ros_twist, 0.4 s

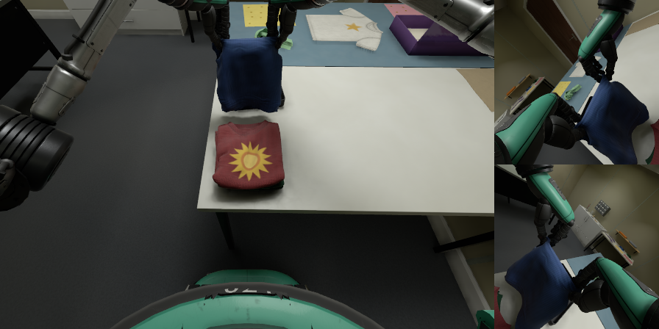R 656 -71 1028, 14 10 -98, 81 57 17, 1, tips 16 37 125, 24 54 127, 5 53 126, -12 47 122, -28 49 109. L 655 63 1028, 16 -11 -98, -81 56 -19, 2, tips 15 -35 125, 22 -53 127, 1 -51 127, -12 -47 122, -27 -49 110. Base. Head 0 51. Camera 122 0 1298, 54 0 -84, 0 -100 0

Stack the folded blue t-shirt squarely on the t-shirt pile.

right_twist: {linear: {x: -0.018, y: -0.001, z: -0.039}, angular: {x: 0.03, y: -0.04, z: 0.00}}
right_gripper: {position: 0.000}
right_thumb: {thumb_x: 0.000, thumb_y: 0.000, thumb_z: 0.000}
right_index: {index_x: 0.000, index_y: 0.000, index_z: 0.000}
right_middle: {middle_x: 0.000, middle_y: 0.000, middle_z: 0.000}
right_ring: {ring_x: 0.000, ring_y: 0.000, ring_z: 0.000}
right_little: {little_x: 0.000, little_y: 0.000, little_z: 0.000}
left_twist: {linear: {x: -0.019, y: 0.000, z: -0.034}, angular: {x: -0.02, y: -0.05, z: 0.00}}
left_gripper: {position: 0.000}
left_thumb: {thumb_x: 0.000, thumb_y: 0.000, thumb_z: 0.000}
left_index: {index_x: 0.000, index_y: 0.000, index_z: 0.000}
left_middle: {middle_x: 0.000, middle_y: 0.000, middle_z: 0.000}
left_ring: {ring_x: 0.000, ring_y: 0.000, ring_z: 0.000}
left_little: {little_x: 0.000, little_y: 0.000, little_z: 0.000}
cmd_vel: {linear: {x: 0.000, y: 0.000}, angular: {z: 0.000}}
head: {pan: 0.00, tilt: 0.00}
